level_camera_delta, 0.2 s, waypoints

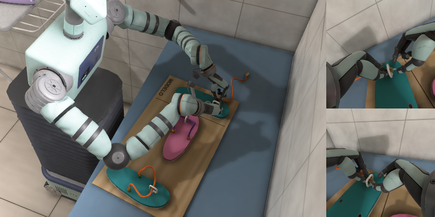R 232 1014 831, 29 70 65, 92 0 -40, 11, tips 13 23 104, 13 56 106, 5 37 62. L 249 1020 870, -3 93 -37, -98 5 21, 0, tips 14 -32 105, 13 -47 106, 5 -37 56. Base. Camera 1874, 2 78 63, 100 -3 0

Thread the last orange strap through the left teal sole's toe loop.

R502508503501498500500t500500500i500500500m500500500 L500500500t500491497i502514495m500500499 B500500500
